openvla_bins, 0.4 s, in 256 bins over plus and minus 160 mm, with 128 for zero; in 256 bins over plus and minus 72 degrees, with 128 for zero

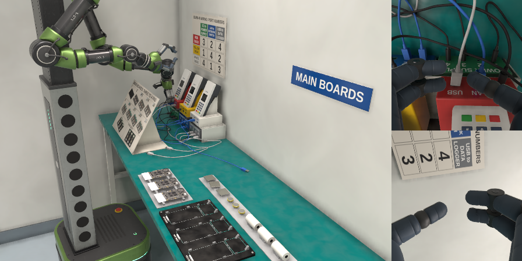R -91 -358 1662, 85 -36 37, -17 -87 -46, 21, tips 0 -20 129, 12 18 131, -12 19 131. L -158 -169 2101, 10 91 41, -34 -36 87, 22, tips 0 20 129, 12 -19 131, -12 -19 130. Base. Camera 1557, 0 -93 -38

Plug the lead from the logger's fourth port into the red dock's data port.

127 128 128 128 128 128 42 128 128 128 128 128 128 128 128 128 145 146 142 130 127 128 45 128 128 128 128 128 128 128 128 128 128 128 128
